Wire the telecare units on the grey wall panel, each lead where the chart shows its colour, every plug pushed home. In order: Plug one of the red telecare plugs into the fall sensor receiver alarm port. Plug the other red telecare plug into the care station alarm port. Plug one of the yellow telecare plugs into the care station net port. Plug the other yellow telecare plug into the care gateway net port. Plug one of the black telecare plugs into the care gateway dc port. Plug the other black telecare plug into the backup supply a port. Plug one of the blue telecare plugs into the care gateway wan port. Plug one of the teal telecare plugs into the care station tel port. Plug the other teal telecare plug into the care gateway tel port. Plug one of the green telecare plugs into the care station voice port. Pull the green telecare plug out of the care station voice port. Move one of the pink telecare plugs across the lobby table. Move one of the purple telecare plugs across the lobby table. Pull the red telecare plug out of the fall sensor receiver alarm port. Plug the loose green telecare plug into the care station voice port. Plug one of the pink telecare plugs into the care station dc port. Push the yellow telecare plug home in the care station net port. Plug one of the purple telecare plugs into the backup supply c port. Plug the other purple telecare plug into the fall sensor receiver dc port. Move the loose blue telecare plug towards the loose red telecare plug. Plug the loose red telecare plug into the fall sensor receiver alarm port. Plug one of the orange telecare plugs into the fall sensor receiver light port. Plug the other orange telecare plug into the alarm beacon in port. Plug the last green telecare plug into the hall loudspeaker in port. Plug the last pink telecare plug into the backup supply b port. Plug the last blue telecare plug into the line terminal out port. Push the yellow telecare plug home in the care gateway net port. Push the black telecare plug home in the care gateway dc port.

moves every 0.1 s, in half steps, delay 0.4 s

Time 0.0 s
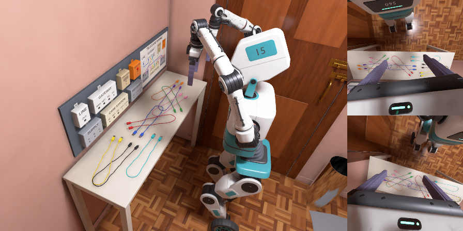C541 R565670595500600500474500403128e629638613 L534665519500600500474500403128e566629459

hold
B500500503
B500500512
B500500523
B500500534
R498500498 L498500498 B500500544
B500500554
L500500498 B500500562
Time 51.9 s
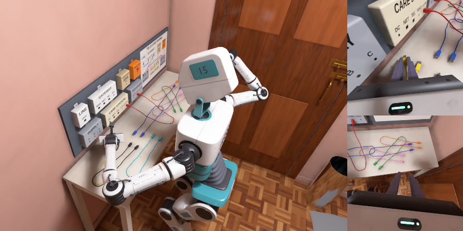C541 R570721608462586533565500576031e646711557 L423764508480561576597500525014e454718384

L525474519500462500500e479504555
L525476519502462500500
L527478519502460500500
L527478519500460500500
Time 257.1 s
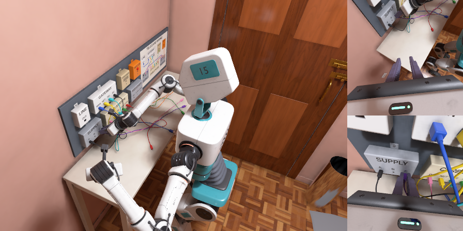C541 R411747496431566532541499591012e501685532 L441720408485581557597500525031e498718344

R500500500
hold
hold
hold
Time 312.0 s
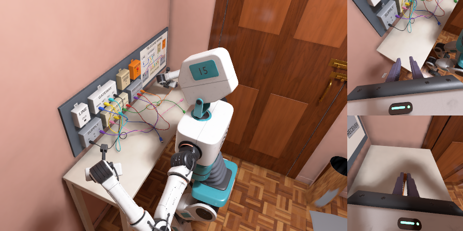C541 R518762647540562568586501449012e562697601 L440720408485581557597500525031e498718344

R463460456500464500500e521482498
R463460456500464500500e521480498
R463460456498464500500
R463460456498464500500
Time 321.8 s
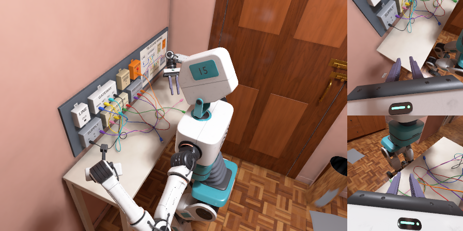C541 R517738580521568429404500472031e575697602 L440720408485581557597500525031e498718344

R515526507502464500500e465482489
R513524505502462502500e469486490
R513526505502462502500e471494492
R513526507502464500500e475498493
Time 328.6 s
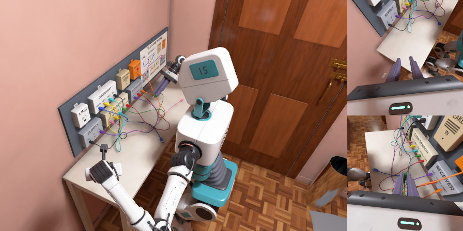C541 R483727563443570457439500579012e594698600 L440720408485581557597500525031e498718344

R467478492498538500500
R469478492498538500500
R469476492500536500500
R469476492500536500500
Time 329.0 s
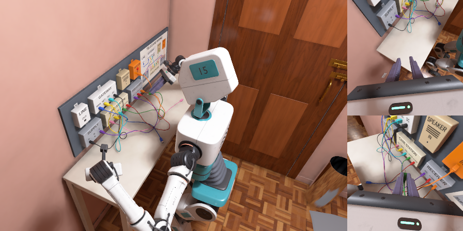C541 R476722561433570474464499593012e592692600 L440720408485581557597500525031e498718344

R469476492500538500500e449444480
R469476492500538500500
R467478492500538500500
R467476494500538502500
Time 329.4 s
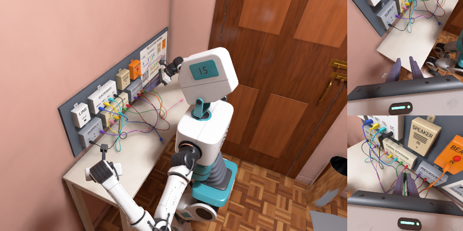C541 R468716559429570496495500600012e582678596 L440720408485581557597500525031e498718344

R466478496500536502500
R466482498500532500500
R458490504500522500500
R455496512500512502500
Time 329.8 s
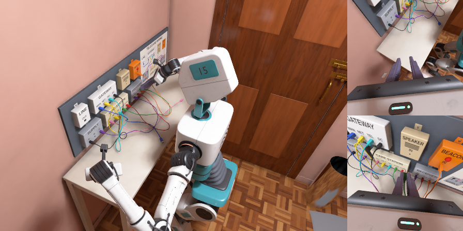C541 R460711557430570517524500597012e569664589 L440720408485581557597500525031e498718344

R462500515500506502500
R473502511
R486500508
hold
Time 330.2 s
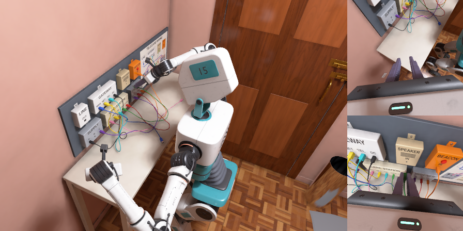C541 R451708558434570529541500591012e557658582 L440721408485581557597500525031e498718344

hold
hold
hold
hold
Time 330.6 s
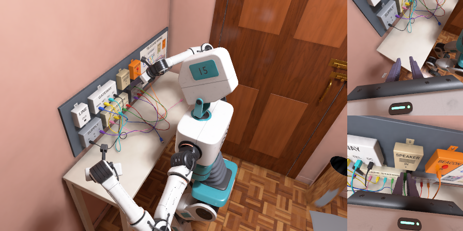C541 R448708560434569530541500591012e555658581 L440720408485581557597500525031e498718344

R494500501
R489500502500500498500
R487500502e493494493
R489500504
R491498504
R491500504
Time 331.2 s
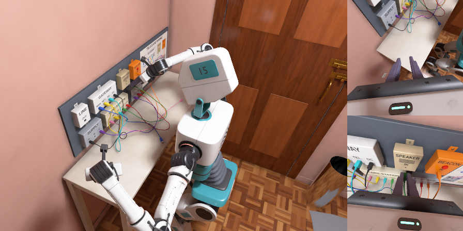C541 R447708560435570530541500591012e554658581 L440720408485581557597500525031e498718344

R491500502
R491500504
hold
hold
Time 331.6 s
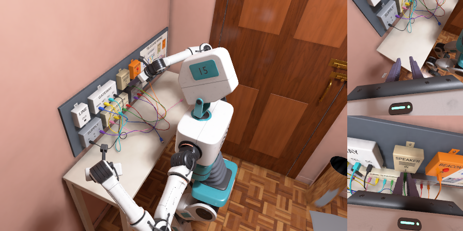C541 R445708561435570530541500591012e553658580 L440720408485581557597500525031e498718344

hold
hold
hold
R489502504
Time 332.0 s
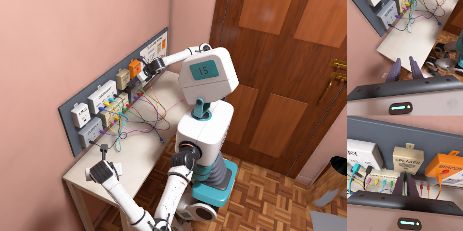C541 R444708562435570530541500591012e552658580 L440720408485581557597500525031e498718344

R482502507
R476504510
R476504510502498502500
R478504510
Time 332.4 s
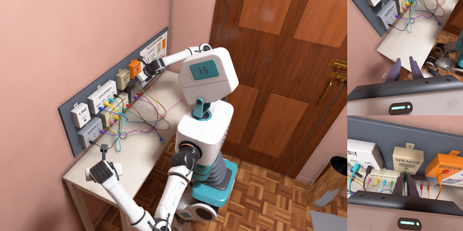C541 R444708562435570530541500591012e552658580 L440720408485581557597500525031e498718344

R484502507
hold
hold
R491502502499500504519
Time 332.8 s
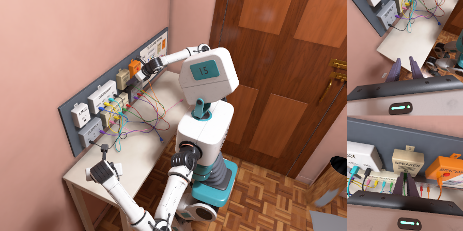C541 R441708563436570530541499591012e550659580 L441720408485581557597500525031e498718344

R498500500
R500500500
hold
hold
hold
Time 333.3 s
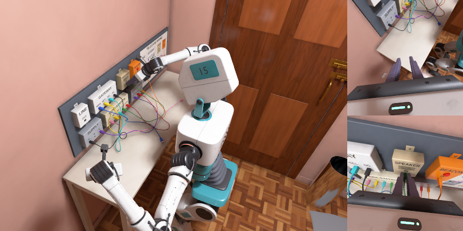C541 R441708563435570530541500591015e550659580 L440720408485581557597500525031e498718344

hold
hold
R509490496
R520480490
R540470481500504500500
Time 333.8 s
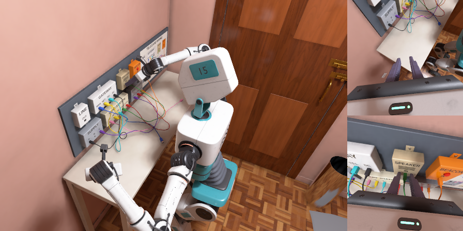C541 R441708563434570529541500591031e551659580 L440720408485581557597500525031e498718344

R557464476502510500500e532470484
R571466471502520500500e533462474
R579478472500528500500e528464469
R576492488500532500500e519474475
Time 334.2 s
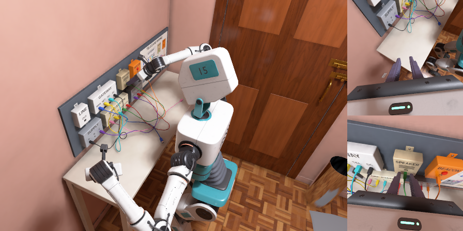C541 R446704560435569530542500591031e554657580 L440720408485581557597500525031e498718344

R568502509502536500500e504488489
R558510527502538500500e497494493
R552516538502538500500e499496494
R551522544500540500500e491506502
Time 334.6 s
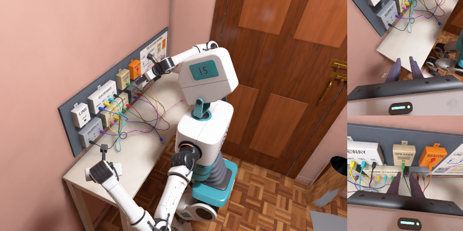C541 R462699556440568542558500581031e561650575 L440721408485581557597500525031e498718344

R551524544502540500500e486510508
R549528544502538500500e489504502
R549532544502538500500
R551534544502538500500
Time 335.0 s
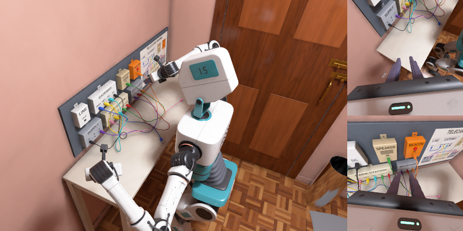C541 R475702563454567558579500561031e560650574 L440721408485581557597500525031e498718344

R551540544502538498500
R549546544502538498500
R549550542502538500500
R551554542502538500500
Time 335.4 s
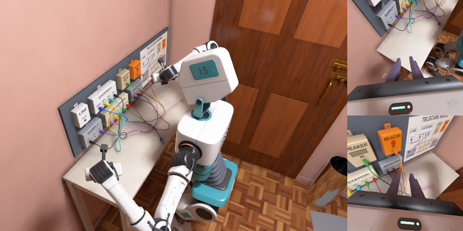C541 R486709573473566570593500536031e559651575 L440720408485581557597500525031e498718344

R551558542502538498500e480514506
R549560542502538498500
R549562542502538500500
R549562542502538500500
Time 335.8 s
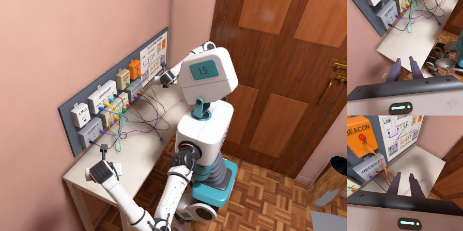C541 R497720582494565576600500508031e556654577 L440720408485581557597500525031e498718344

R549562542502538498500
R549562542502538498500
R549564540502536498500
R547562540502536500500
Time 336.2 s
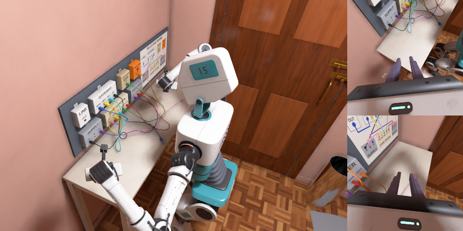C541 R506732591514564576598500482031e553657580 L440720408485581557597500525031e498718344

R546558537502534500500e494532519
R537544529502528498500
R525530521502520498500
R512516510500510500500
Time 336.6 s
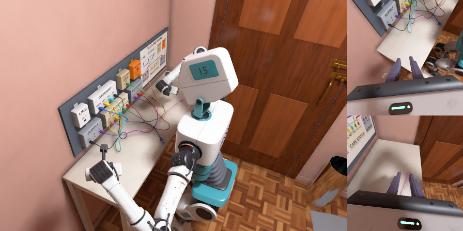C541 R519748601538562569587500451031e549667586 L440720408485581557597500525031e498718344

hold
hold
hold
hold
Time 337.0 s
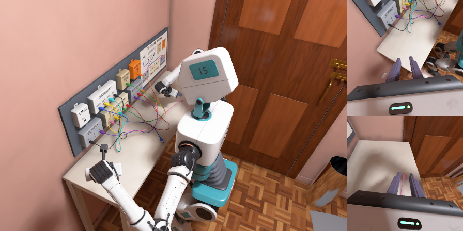C541 R525755606549561562578500438031e548671589 L440720408485581557597500525031e498718344

R508510512
R518522526500498500500e526524523
R526540533e534542535
R526554533500498502500e530550534
R516560523e521556530
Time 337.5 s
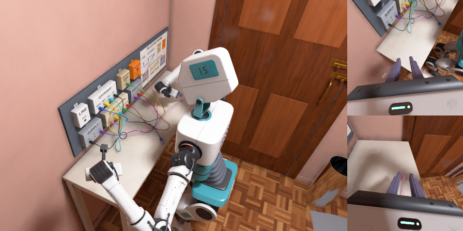C541 R525755606549561562579500438031e549672589 L440720408485581557597500525031e498718344

R508558512500498500500e504558521
R503542505e501544515
R500524500e502526509
R500510500e503514505
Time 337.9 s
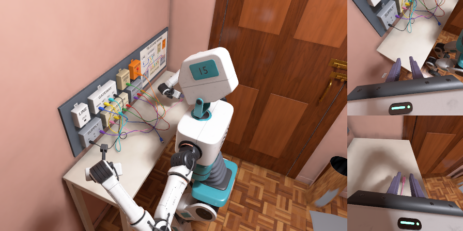C541 R530765613548562562579500439031e555683596 L440720408485581557597500525031e498718344

Re504506503
hold
R500500500500500500469
hold
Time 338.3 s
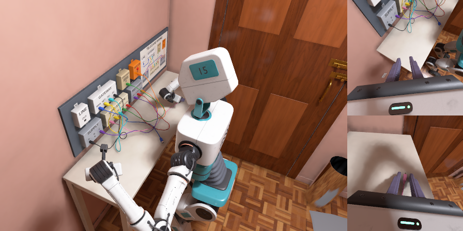C541 R531773614548561563580500439031e555690598 L440721408485581557597500525031e498718344

hold
hold
hold
hold
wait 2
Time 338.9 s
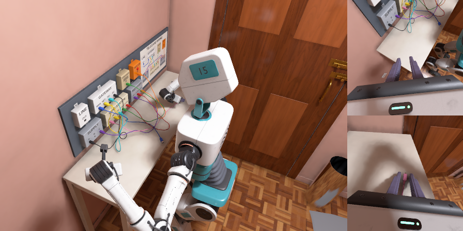C541 R531773614548561563580500439031e555690599 L440720408485581557597500525031e498718344

hold
hold
hold
R500486500
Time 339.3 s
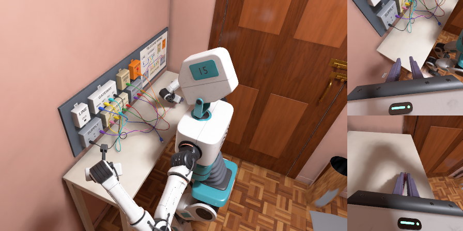C541 R531773614548561563580500439012e555690599 L440720408485581557597500525031e498718344

R498470498
R500450492500498500500
R497434483500494500500
R494424466500486500500e516460491
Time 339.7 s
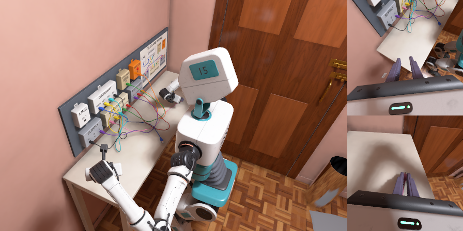C541 R531772614548561563580500440012e556690598 L440720408485581557597500525031e498718344

R491424451500482498500e507456487
R487426441500478498500e497458483
R484434434500478498500e484454477
R475444426500478498500e467438461
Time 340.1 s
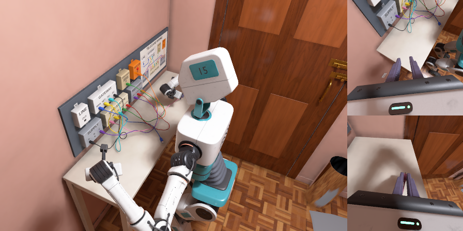C541 R530760611545562564582500443012e559686598 L440720408485581557597500525031e498718344

R469452419500478498500e454418440
R465456414500478500500e454406420
R463458414498478500500e461412413
R463462416498478500500e470424409
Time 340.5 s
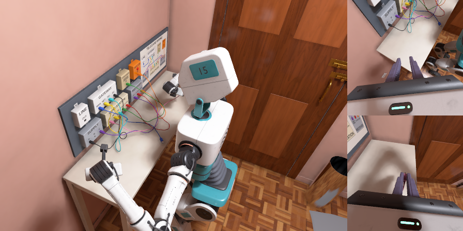C541 R526743595531561572592500460012e557672592 L440720408485581557597500525031e498718344

R461462415498478500500e476440414
R460466413498476500500e482446413
R455474414498474500500e481458419
R451484413498472500500
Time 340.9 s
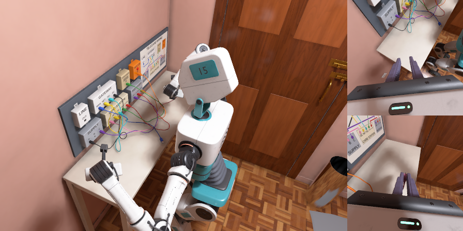C541 R518734577518561577597500477012e548653573 L440720408485581557597500525031e498718344

R447494415498472502500
R445500416498470502500
R443502414498470500500
R445502416498470500500
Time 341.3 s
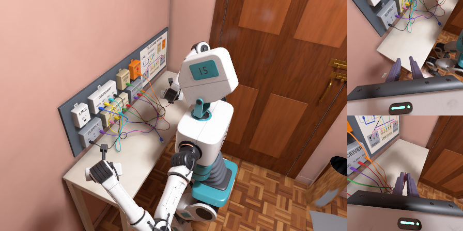C541 R510728560505561579600500494012e545645559 L440720408485581557597500525031e498718344

R448502421500472500500
R461500440500478502500
R473500460498484502500
R487500481
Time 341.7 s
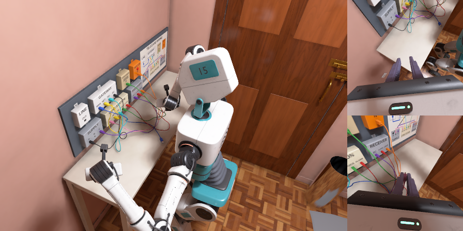C541 R498727542488561578599500516012e536644546 L440720408485581557597500525031e498718344

R497502495500498500500
hold
hold
hold
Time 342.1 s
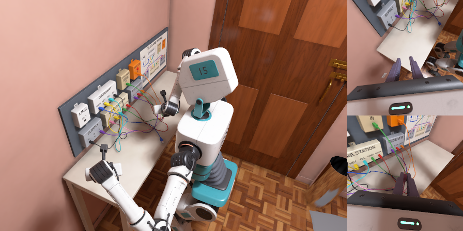C541 R491727530476562575595500530012e532645538 L440720408485581557597500525031e498718344

hold
hold
hold
hold
